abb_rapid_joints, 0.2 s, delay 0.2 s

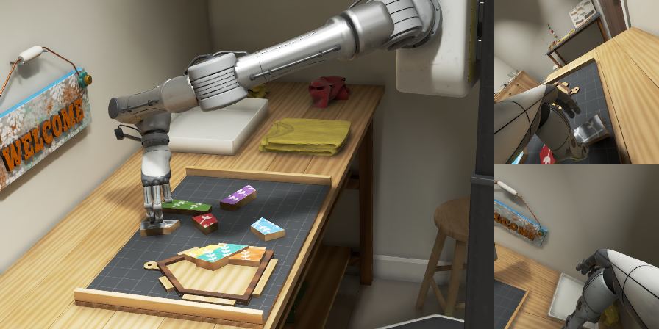R joints 110 36 -68 89 -103 92 -105, 589 61 500, 0 0 -100, 100 0 0, 104, tips 9 -10 133, 25 112 135, 7 113 135, -11 113 131. L joints 59 58 -75 67 -113 101 -34, 585 463 68, -2 0 -100, 55 -83 -1, 57, tips 13 -14 134, 26 -87 135, 7 -87 136, -11 -43 71. Torso joints 795. Camera -434 1804 890, 46 -80 -40, -88 -47 -6
T_ROB_R: MoveAbsJ [109.8,36.5,-67.9,88.8,-102.5,92.4,-104.9], vmax, fine, tool0;
T_ROB_R: g_MoveTo 103.7;
T_ROB_R: Set_thumb [8.8,-9.9,133.1];
T_ROB_R: Set_index [24.9,112.2,134.9];
T_ROB_R: Set_middle [6.5,112.7,135.4];
T_ROB_R: Set_ring [-11.4,113.1,131.4];
T_ROB_L: MoveAbsJ [59.2,57.9,-74.7,67.2,-113.4,100.9,-34.0], vmax, fine, tool0;
T_ROB_L: g_MoveTo 56.9;
T_ROB_L: Set_thumb [12.6,-13.9,134.1];
T_ROB_L: Set_index [25.9,-86.9,135.3];
T_ROB_L: Set_middle [7.3,-87.1,135.8];
T_ROB_L: Set_ring [-11.0,-43.2,71.0];
Set_torso [794.5];

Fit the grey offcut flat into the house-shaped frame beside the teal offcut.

T_ROB_R: MoveAbsJ [109.8,36.5,-67.9,88.8,-102.5,92.3,-104.9], vmax, fine, tool0;
T_ROB_L: MoveAbsJ [58.5,56.9,-74.9,66.0,-114.3,99.4,-33.4], vmax, fine, tool0;
T_ROB_L: g_MoveTo 57.1;
T_ROB_L: Set_thumb [12.8,-13.5,134.0];
T_ROB_L: Set_index [25.9,-86.2,135.4];
T_ROB_L: Set_middle [7.2,-87.2,135.8];
T_ROB_L: Set_ring [-11.0,-43.2,71.1];
